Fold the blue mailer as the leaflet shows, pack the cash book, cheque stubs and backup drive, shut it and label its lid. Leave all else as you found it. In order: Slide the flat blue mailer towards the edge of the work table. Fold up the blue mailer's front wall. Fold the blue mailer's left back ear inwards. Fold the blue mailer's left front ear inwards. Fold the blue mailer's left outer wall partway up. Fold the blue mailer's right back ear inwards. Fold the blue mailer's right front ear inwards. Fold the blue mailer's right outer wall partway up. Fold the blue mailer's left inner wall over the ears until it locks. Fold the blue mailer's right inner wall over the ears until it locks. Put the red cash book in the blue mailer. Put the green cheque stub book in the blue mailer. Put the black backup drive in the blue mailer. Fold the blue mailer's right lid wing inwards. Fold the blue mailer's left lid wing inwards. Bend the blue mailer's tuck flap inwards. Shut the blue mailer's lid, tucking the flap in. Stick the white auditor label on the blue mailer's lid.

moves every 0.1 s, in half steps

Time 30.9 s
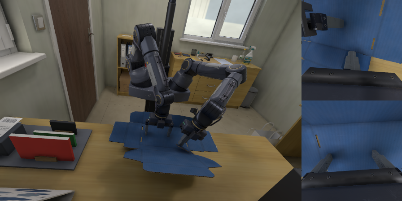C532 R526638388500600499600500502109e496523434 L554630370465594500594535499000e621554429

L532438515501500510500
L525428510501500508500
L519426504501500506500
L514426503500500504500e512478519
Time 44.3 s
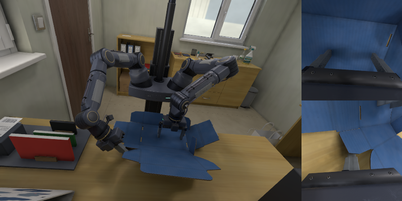C532 R490635354567574497574433497000e448556424 L543638385500600500600500498110e602546424

R469476533
R476478541
R490486545500500502500
R507486550501500506500
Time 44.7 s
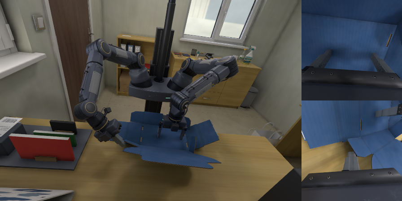C532 R486631362566575497575434497000e442547430 L543638385500600500600500498110e602546424

R521480552501500510500
R535476549501500514500
R542476538502500516500
R549476525500500518500
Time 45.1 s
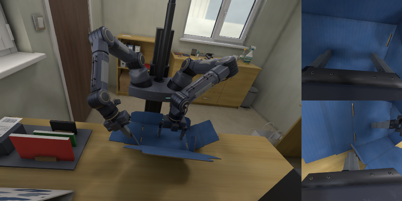C532 R494626372558582497582442496000e445534435 L543638385500600500600500498110e602546424

R554476519500498518500
R557482508502500518500
R559490502502500520500
R560504498502500522500
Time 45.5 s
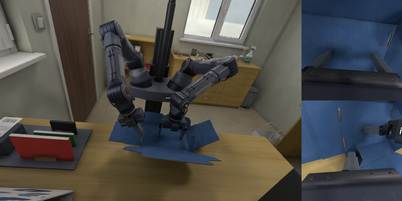C532 R506623373545589498589455496000e457526435 L543638385500600500600500498110e602546424

R558518492500500520500
R551532487500500516500
R541538484501500512500
R528532483501500508500
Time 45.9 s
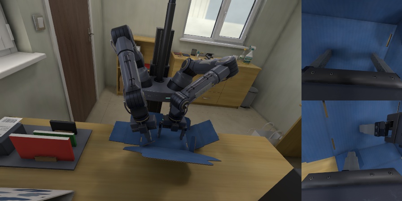C532 R516630370535594499594465496000e471528430 L543638385500600500600500498110e602546424

R515520488
R496498502
R481474514500500496500
R474450517499500492500
